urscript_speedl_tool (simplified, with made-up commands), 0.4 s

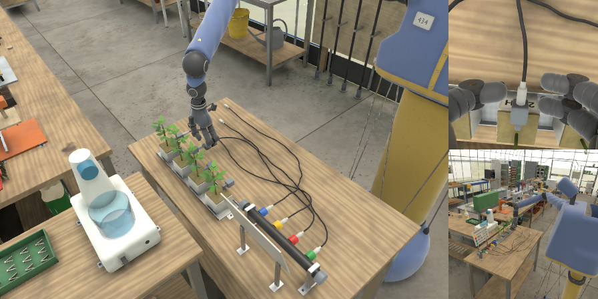R -159 897 1032, -3 100 -1, 64 1 -77, 35, tips 0 -30 159, 15 28 160, -15 28 160. Base. Camera 1849, -5 67 74, 100 8 0

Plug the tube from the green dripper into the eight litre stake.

speedl(in_tool([0.118, -0.005, -0.077, 0.00, 0.02, 0.62]), a=5)
rq_move(188)
set_thumb([0.000, 0.000, 0.000])
set_index([0.000, 0.000, 0.000])
set_middle([0.000, 0.000, 0.000])
set_base([0.000, 0.000, 0.000])
